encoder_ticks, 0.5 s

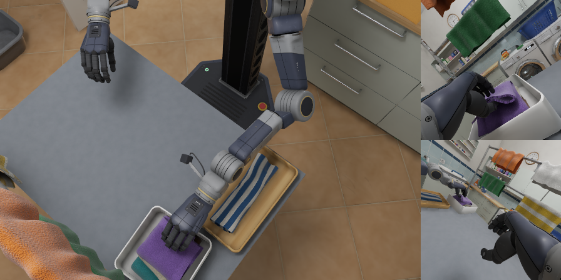R joints 65 63 -82 120 54 -43 23, 491 -92 192, 35 38 -86, 74 45 50, 50, tips 15 15 124, 21 80 125, 4 80 125, -12 80 122, -28 82 109. L joints 48 51 -57 68 32 -25 9, 730 339 111, 61 0 -79, -79 0 -61, 17, tips 16 -34 123, 21 -66 124, 4 -66 125, -13 -68 122, -28 -71 109. Torso joints 542. Base. Camera 766 494 1099, -30 -23 -93, -61 79 0
2789,2768,1111,3418,2661,1557,2314,50,15,15,124,21,80,125,4,80,125,-12,80,122,-28,82,109,2590,2625,1405,2824,2407,1765,2153,17,16,-34,123,21,-66,124,4,-66,125,-13,-68,122,-28,-71,109,542,0,0,2048

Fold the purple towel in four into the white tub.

2789,2768,1112,3418,2661,1557,2314,50,15,14,124,21,80,125,4,80,126,-12,80,122,-28,82,109,2579,2635,1410,2811,2407,1769,2154,36,15,-21,123,21,-73,125,4,-72,125,-13,-72,122,-28,-74,109,542,0,0,2048
